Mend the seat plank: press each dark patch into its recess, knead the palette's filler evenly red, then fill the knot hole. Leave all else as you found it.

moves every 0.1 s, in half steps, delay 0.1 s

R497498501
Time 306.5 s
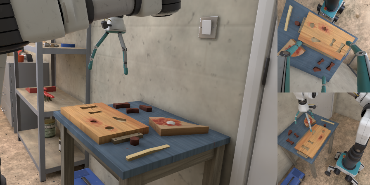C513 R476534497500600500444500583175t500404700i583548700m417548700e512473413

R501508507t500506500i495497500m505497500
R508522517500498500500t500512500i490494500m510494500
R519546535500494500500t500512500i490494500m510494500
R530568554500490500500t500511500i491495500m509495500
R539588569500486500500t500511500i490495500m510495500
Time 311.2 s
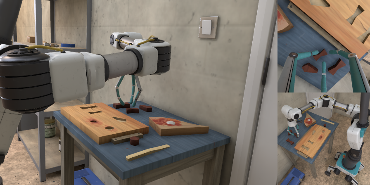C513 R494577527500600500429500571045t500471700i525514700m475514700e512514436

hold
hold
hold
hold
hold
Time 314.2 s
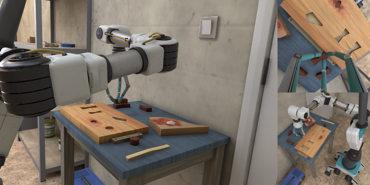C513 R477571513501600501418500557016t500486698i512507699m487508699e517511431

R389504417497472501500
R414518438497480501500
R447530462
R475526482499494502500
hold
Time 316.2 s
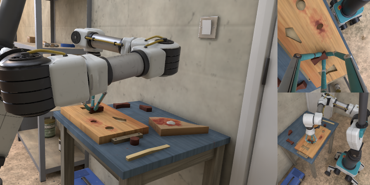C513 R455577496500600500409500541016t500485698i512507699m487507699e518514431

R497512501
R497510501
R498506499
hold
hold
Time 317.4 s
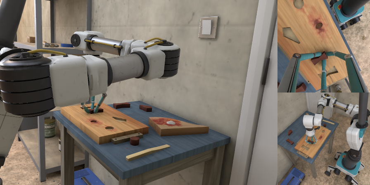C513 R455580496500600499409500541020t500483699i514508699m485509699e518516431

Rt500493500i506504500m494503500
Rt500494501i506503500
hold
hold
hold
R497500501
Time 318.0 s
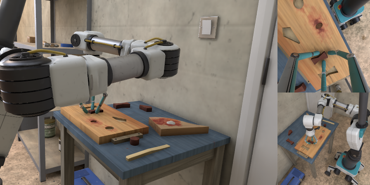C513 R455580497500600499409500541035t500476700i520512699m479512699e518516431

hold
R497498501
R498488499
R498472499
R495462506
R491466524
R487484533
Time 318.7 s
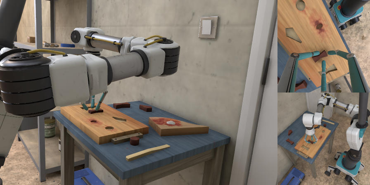C513 R455576497500600500409500541035t500476700i521512699m479512699e517514431

R488506530500500500500
R492522518
R497530507
R496528503
R497520501
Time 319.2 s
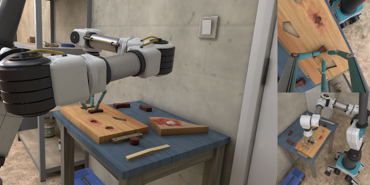C513 R453577502500600499409500541034t500477699i521512699m479512699e514515435

Rt500498501
hold
Rt500497502
hold
R496510503t500491503i505503500m495503500e507502494
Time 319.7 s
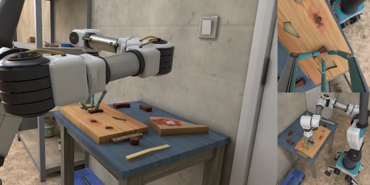C513 R453578502501600499409502541034t500477698i521512699m479512699e514515435

R498492504t500486503i508505500m492505500
R507474519t500484503m493504500
R528464548501502503500t500485502
R546462581502504501500t500498499
R563476607502506501500t500505499
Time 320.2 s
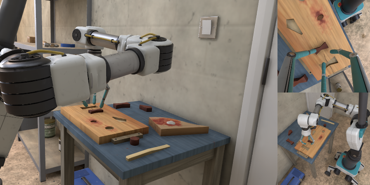C513 R456574507500600499409500542057t500461701i528517699m472516699e513513436

R571490621500508500500t500506499
R575498628500510500500e436500552
R576500626501508498500
R570506619504508497500
R560518599504506497500
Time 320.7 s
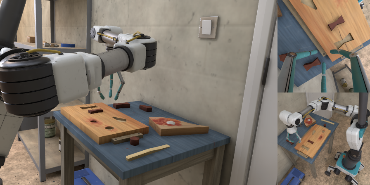C513 R471572533499600498412500547053t500467700i528517699m472516699e501512445

R539532567
R520534533
R506524511
hold
hold
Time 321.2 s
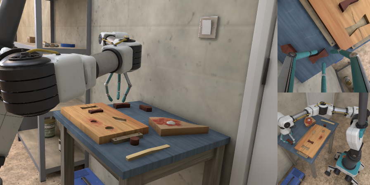C513 R478578544500600499413500549053t500467700i528517699m472516699e490516453

hold
hold
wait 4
R500498496
hold
hold
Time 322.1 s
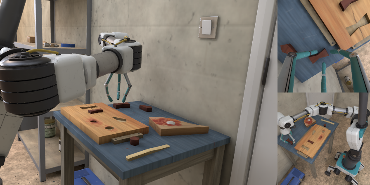C513 R478578544500600500413500549053t500467700i528517699m472516699e490516453

hold
R497512496t500502500i499499500m501499500
R497524496t500505500i496498500m504498500
R499534497t500506500
R499532497t500505500i496498500m504498500
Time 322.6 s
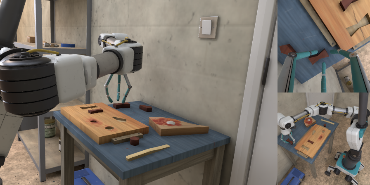C513 R478580544500600500413500549050t500469700i527516699m473516699e491517453

R499522497t500505500i496498500m504498500
Rt500505500i496498500m504498500
Rt500505500i496498500m504498500
Rt500505500i496497500m504497500
Rt500505500i496497500m504497500
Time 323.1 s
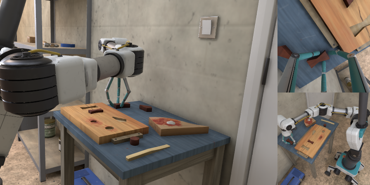C513 R478585544500600500413500549034t500478700i521513699m479512699e492520453

Rt500505500i496498500m504497500
Rt500501500i496498500m501500500
Rt500502500i499500500m501499500
Rt500508497i493495497m509495497
Rt500514495i486491494m517490494
Rm516490494
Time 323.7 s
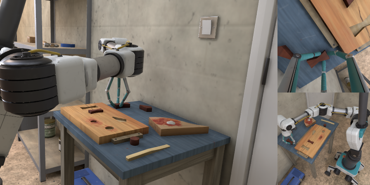C513 R478585544500600500413500549026t500482700i517510699m482511700e492520453

R498496499t500511496
R498478499
R495456496t500511497e492474503
R480430482i487492496e503460493
R458420463500498500500e519456482
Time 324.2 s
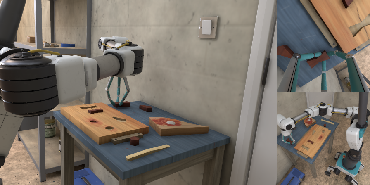C513 R478582544500600500413500549024t500483699i516509699m483511699e491518453

R427438435500494500500e540468470
R404466413500492500500e552484465
R390488400500490500500t500513496i485492494m517488493e549494466
R385496396499490502500t500514495i482490493m519487492e536496475
R388500399497490501500t500516494i480489492m521486491
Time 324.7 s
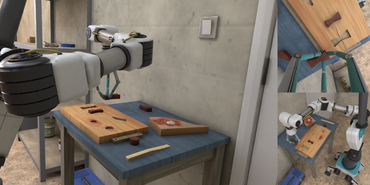C513 R463571531501600501411500545024t500483699i516509699m483511699e500511446

R397506408497490501500i481489493
R423518433t500516495
R453528458
R478526481
Rt500510497i487492495m515489494
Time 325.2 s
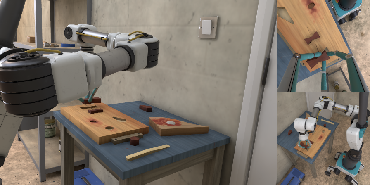C513 R444574513501600500408501540023t500484699i515510699m483511699e503512444

R496502498499500502500
Ri487492496
hold
hold
hold
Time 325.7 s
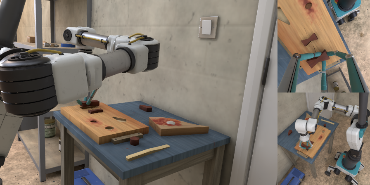C513 R443576512500600500408500540024t500483699i516510699m483510699e504513444

hold
hold
R499498502
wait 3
R498500499
R496504500
R496508500500498500500
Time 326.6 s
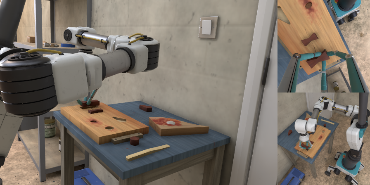C513 R444576513500600500408500540024t500483699i516510699m483510699e504513444

R496510500
R498512499
R498512499
R498510499
R498506499
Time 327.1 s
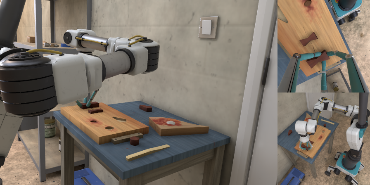C513 R443578513500600499408500539024t500483699i516509699m483510699e504515444

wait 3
R497500501t500508498i490494497m511492496
Rt500503499i497498499m504497499
R498502499t500499500i501500500m499500500
Rt500499500i501501500m499501500
R498498499t500499500i501501500m498501500
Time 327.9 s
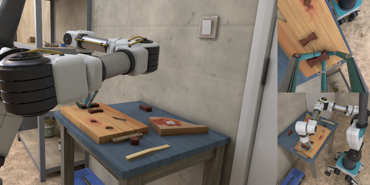C513 R443579513500600499408500539026t500481699i517509699m482510699e504515444

R498492499t500498500i502501500m498501500
R497476501t500494500i505503500m496503500
R498464504t500492500i506503500m495503500
R494464522i505503500m497502500
R490478540
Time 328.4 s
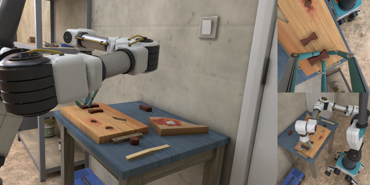C513 R443577513500600500408500539038t500475699i522513699m477513700e503514444

R490500541
R491518529
R494530513e495510506
R496530503e501512503
R498522499
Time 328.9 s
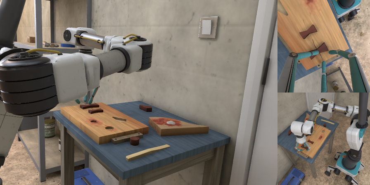C513 R442577519500600499408500539043t500472699i524514699m476514700e498514448

Rt500499501
Rt500498502
Rt500497502
hold
R497512501t500492503i503502500m497502500
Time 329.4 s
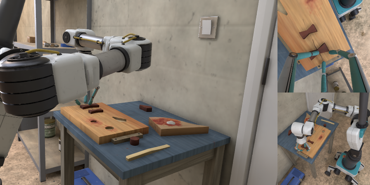C513 R442578519501600499408501539042t500474698i524514699m476514700e498514448

R499496502t500485503i508504500m492505500
R509478504501502503500t500482503i508504500m492505500
R545466512501508503500t500481502
R586462520502514501500t500494500m498501500
R619472529502522501500t500504499i501501500
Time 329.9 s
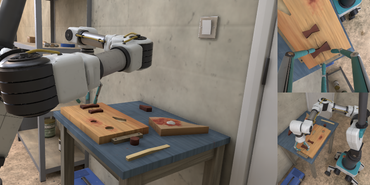C513 R446574521500600499409501541066t500455701i532518699m468519700e499513448

R637486533500526500500t500507499e532498473
R645494534500532500500e528500478
R649498536500534500500e521500483
R649498536501536498500e512506492
R650498537501536498500e500504500
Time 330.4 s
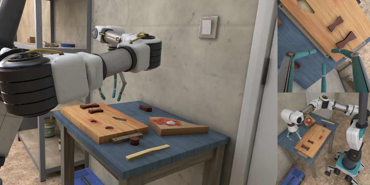C513 R476572529499600499420500560063t500462700i533519699m468519700e505512443

R649498536501536498500e489504510
R645498534501534498500e475506521
R637506533501528498500e458508533
R624512531501522498500
R587524521502516496500
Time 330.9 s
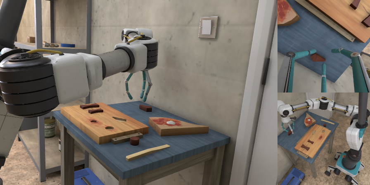C513 R508573537499600499437500578063t500462700i533519699m468519700e502513445

R548534511
R518530504
hold
R498504499
hold
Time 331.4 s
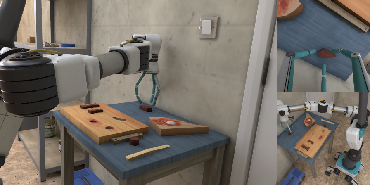C513 R517578539500600500441500581063t500462700i533519699m468519700e496516450

hold
hold
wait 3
R494498493
hold
hold
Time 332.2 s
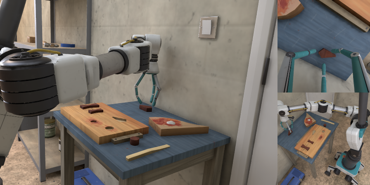C513 R517578539500600500441500581063t500462700i533519699m468519700e497516449

hold
hold
R495512496t500506500i496498500m504497500
R495526496
R495536496t500506500i496498500m504497500
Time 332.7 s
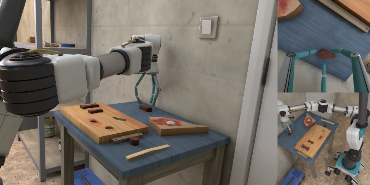C513 R517579539500600500441500581058t500465700i531518699m469518700e498516449

R497536496t500506500i496498500m505498500
R495524497t500506500i496498500m505498500
Rt500506500i496498500m505498500
Rt500506500i496497500m504497500
Rt500506500i496497500m504497500
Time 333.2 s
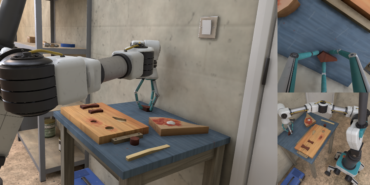C513 R516585539500600500441500581042t500474700i525515699m476514700e500520448

Rt500506500i496498500m505497500
Rt500500499i496498500m500500499
Rt500503499i499500500m502499499
Rt500509497i492495498m510494497
Rt500515496i485491495m518489494
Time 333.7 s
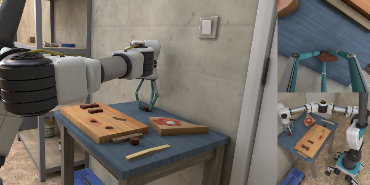C513 R516585539500600500441500581036t500478700i522513700m477514700e500520448

Rt500518494i479488492m524485491
Rt500516495i480491493m524484491
R497494496i481494494m523483491
R497474496i481495494m522483492
R496452494i480496494
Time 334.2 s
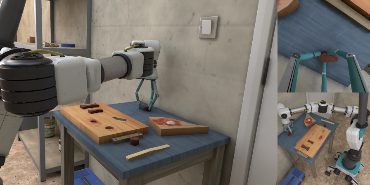C513 R516585539500600500441500581031t500482698i519509698m478514699e500520448

R484432473e525464479
R471426444e563460445
R458442410500502500500e597466411
R447466387
R437486369499504502500
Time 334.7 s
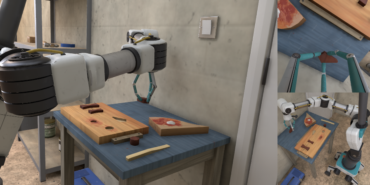C513 R512572529501600500441500581031t500482698i518511698m476513700e509513439

R430496357t500513496i482495494m525485491
R428498352e576502390
R425498348496502503500
R426498351496504503500
R427500358t499513496i482496494
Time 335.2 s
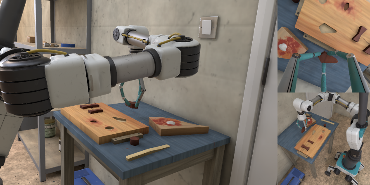C513 R498571499501600501443500582031t500482698i518511698m476513700e529512415

R440512382
R457524418
R475530455
hold
R494508495
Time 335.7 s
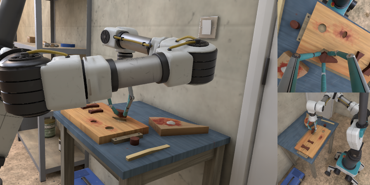C513 R488575478500600500444500583031t500482698i517511698m476513700e535514401

Rt499512497i483496495m526486491
hold
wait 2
R497498501
R498498504
hold
